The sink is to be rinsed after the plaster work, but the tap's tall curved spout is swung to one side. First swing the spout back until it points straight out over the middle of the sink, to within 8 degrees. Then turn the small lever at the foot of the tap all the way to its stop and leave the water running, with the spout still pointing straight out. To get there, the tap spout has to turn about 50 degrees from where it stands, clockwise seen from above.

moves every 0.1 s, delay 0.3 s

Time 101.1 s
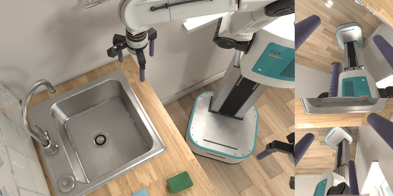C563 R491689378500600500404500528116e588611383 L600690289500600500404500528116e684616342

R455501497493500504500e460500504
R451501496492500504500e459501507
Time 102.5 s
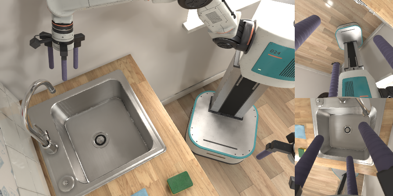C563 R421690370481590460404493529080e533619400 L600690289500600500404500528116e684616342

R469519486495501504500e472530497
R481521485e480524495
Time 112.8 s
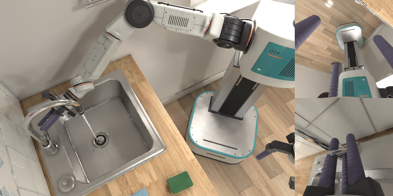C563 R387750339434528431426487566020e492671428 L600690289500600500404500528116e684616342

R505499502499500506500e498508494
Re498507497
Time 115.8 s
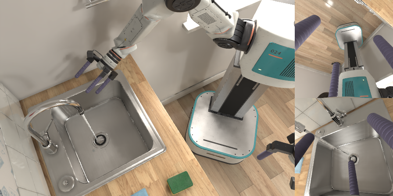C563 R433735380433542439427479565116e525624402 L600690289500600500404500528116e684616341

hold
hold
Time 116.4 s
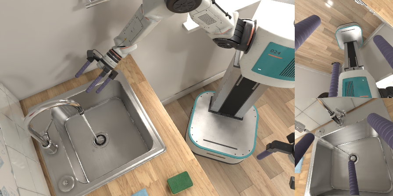C563 R433734380433543439427479565116e526624401 L600690289500600500404500528116e684616342

hold
R501499502
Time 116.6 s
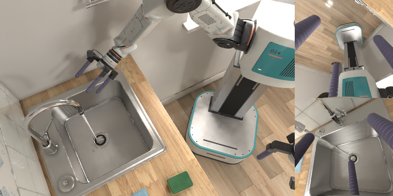C563 R433734380433543439427479565116e526624401 L600690289500600500404500528116e684616342

hold
hold
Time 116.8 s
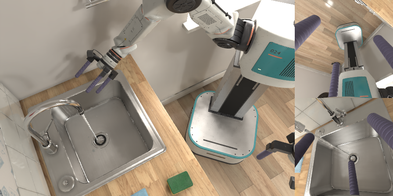C563 R433734380433543439427479565116e526624401 L600690289500600500404500528116e684616342

hold
hold
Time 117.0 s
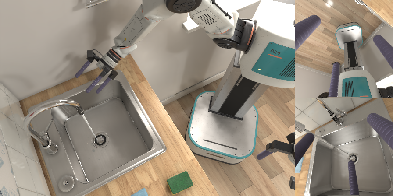C563 R433734380433543439427479565116e525624401 L600690289500600500404500528116e684616342

hold
hold
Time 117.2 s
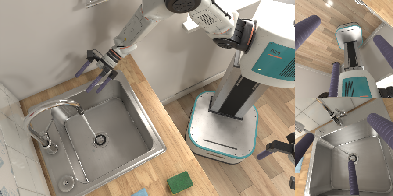C563 R433735381433543439427479565116e525624401 L600690289500600500404500528116e684616342

hold
hold
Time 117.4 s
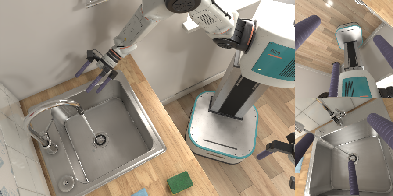C563 R433735381433543439427479565116e525624401 L600690289500600500404500528116e684616342

hold
hold
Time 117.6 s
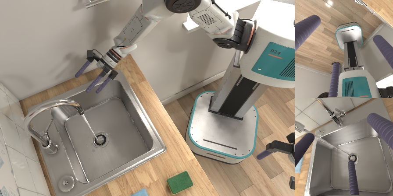C563 R433735381433543439427479565116e525624401 L600690289500600500404500528116e684616342

hold
hold
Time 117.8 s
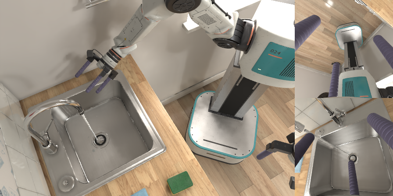C563 R433735381433543439427479565116e525624401 L600690289500600500404500528116e684616342

hold
hold
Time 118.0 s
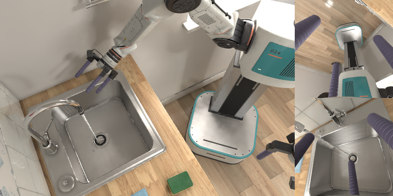C563 R433735381433543439427479565116e525624401 L600690289500600500404500528116e684616342

hold
hold
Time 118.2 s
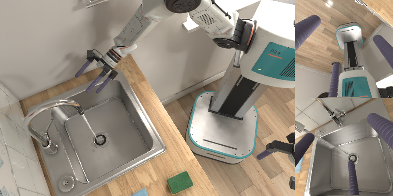C563 R433735381433543439427479565116e525624401 L600690289500600500404500528116e684616342

hold
hold
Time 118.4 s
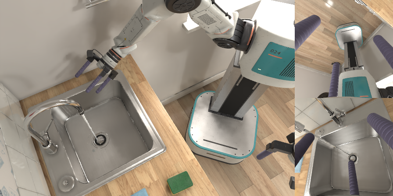C563 R433735381433543439427479565116e525624401 L600690289500600500404500528116e684616342

done
